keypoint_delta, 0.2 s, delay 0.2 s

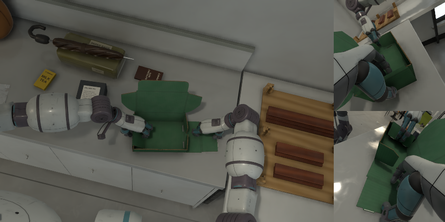R 306 1328 503, 0 100 0, -99 0 12, 38, tips 22 18 143, 22 98 145, 9 54 93. L -16 1295 489, 9 100 0, -100 9 -3, 42, tips 22 -32 153, 30 -93 154, 6 -95 155. Base. Camera 1342, 8 90 42, 100 -9 0

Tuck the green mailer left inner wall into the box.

R500506501504501498495501499t500498501i500500500m500500499 L517517503471491497440510496t500499500i500506500m500507499 B500500500
